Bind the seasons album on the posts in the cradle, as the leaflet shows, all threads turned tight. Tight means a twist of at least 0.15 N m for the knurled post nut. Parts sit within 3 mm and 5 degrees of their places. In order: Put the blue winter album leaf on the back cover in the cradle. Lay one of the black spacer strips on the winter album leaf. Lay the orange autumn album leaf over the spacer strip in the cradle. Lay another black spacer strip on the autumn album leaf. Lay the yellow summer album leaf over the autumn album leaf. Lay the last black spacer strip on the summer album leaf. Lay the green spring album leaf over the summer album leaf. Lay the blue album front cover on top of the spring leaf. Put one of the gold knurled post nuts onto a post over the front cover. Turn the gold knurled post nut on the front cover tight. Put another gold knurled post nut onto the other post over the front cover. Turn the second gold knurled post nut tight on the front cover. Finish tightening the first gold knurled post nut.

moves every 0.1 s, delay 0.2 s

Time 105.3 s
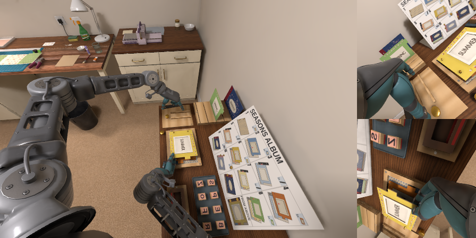C554 R493663310527516595514597480000t514541623i522552625m506551624r490543555e536638209 L491652378500600500400500503071t515512623i516395624m506458577r490459566e399580329 E548555

hold
hold
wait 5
Rt499528486i498486494m499487492 L500501502500496500500t500497501i499506501
R500499500499500500500t498512495i500494498m499494497 L499502504500491500500t500488501i499517498
R500498500t500499500i500501500m501501500 L499503506500486500500t500489501i500516497
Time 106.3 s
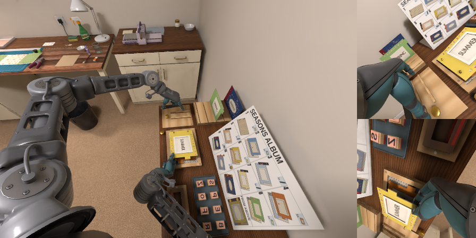C554 R493663310527516595514597480000t514541623i521552625m506551624r490543555e536638209 L491653378500600500400500502071t515512623i515396624m506457574r490459566e398580329 E548555

R500497501498500500500t501497500i500502500m502502500 L499503508500483500500t500488500i500514490
R500499501496501502500t500496500i500504500m501505500 L499504509500481500500t500491496i501513485
R500500501493501504500t500494500i500507500m500509500r500498504 L499504510500480500500t500489490i501512487
R500501502489502508500t500494500i501507500r500497506e497496507 L499503509500479500500t501487483i502510492
R501501503486503510500t500496501i501505500r500498507e500491513 L499503509500479500500t501490485i501508498
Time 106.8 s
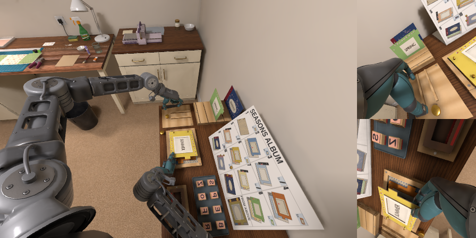C555 R491664308528522593511596474006t514536624i522557625m506556625r490543556e533638208 L488655380499600500404499473038t515493621i516423610m506457574r490459566e395580326 E548555

R501500503485503511500i502502500r500499506e505485519 L499504509500479500500t501489491
R501500503485503512500r500500505e508482520 L499504510500480500500t500493498i499500500
R501501502485503512500e508482519 L499504509500480500500t500495499i501506498m500500499r500500499
R501501500485502511500e506484516 L499504509500479500500t500499500i500501500m500499500r500501500
R499501494488501508500e507488511 L499504509500479500500t500498499
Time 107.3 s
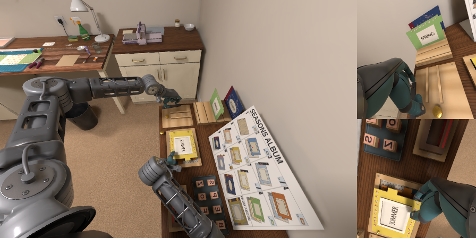C554 R493665311525550583491587451015t514532625i524562625m506562625r490541565e537630218 L489656387499600500420499440020t516478607i517430607m506457574r490459566e397579328 E548555

R496499488492501505500e511491506 L499504509500479500500i500499501m500500501r500500501
R494494480e517491503 L499505509500480500500t501493498i501507498m500500498r500499499e508501504
R494488475500500500500e521489503 L499505509500480500500t501498500i500499500m500501500r500499500
R497484477503498497500i500499500e520490501 L499503510501479500500
R500483483505496493500 L499504509500479501500t500502501i499496501m500500501
